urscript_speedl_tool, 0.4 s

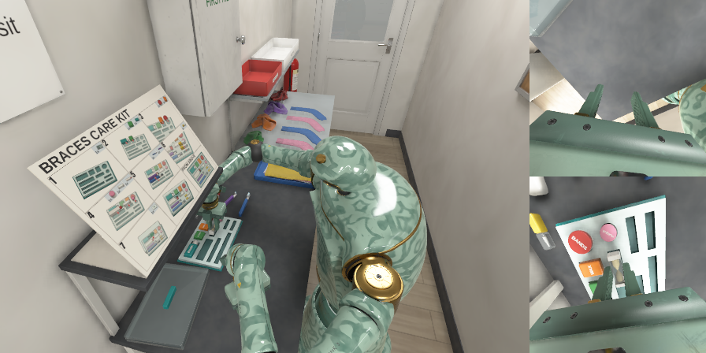R -204 845 787, 1 100 0, 97 -1 -24, 20. L -40 764 412, 2 100 2, 85 -2 53, 50. Base. Camera 887, 0 60 80, 100 0 0

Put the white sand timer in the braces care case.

speedl(in_tool([0.000, -0.001, 0.008, 0.02, 0.00, 0.00]), a=5) # right
rq_move(213) # right
speedl(in_tool([0.000, 0.000, 0.000, 0.00, 0.00, 0.00]), a=5) # left
rq_move(139) # left
set_base([0.000, 0.000, 0.000])
